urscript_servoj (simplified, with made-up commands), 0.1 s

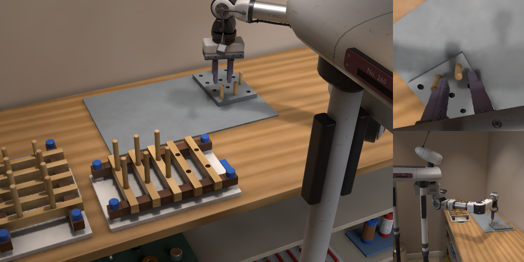R joints 43 92 -86 96 -87 93 -111, 771 44 90, 0 0 -100, 27 96 0, 29. Torso joints 654. Base. Camera -469 652 855, 76 -32 -57, -39 -92 0
servoj([0.7581, 1.6112, -1.5088, 1.6794, -1.5261, 1.6238, -1.9421])
rq_move(188)
set_torso([0.654])
set_base([0.000, 0.000, 0.0000])

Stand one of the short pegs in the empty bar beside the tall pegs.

servoj([0.7585, 1.6012, -1.5202, 1.6812, -1.5376, 1.6136, -1.9416])
